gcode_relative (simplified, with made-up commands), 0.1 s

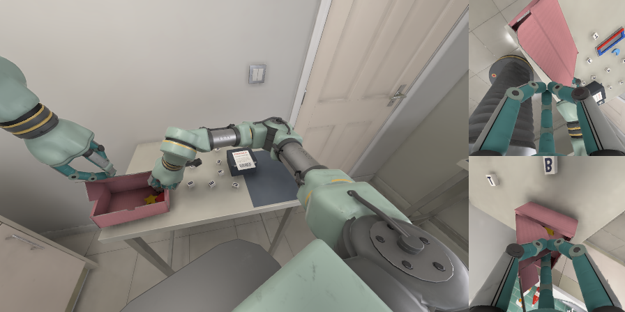R 513 -16 983, 41 33 -85, -84 51 -21, 2, tips 0 -7 146, 5 4 145, -12 5 148. L 489 87 1123, 12 -19 -97, 94 -30 18, 3, tips 0 10 147, 8 -5 146, -8 -5 147. Base. Camera 98 -44 1411, 63 -40 -67, -53 -85 0

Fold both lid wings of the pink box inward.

T1 G91 G1 X0.8 Y3.2 Z-0.5 A0.0 B0.0 C0.0 S0.0
T2 G91 G1 X1.3 Y5.2 Z-0.1 A0.0 B0.0 C0.0 S3.5
